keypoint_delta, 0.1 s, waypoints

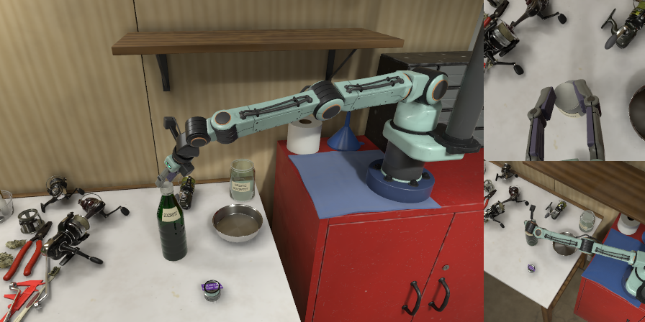R -182 417 659, -48 79 39, 64 1 77, 26. Camera 661, 0 49 87, 100 0 0

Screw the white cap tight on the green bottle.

R517495549498500390437499420
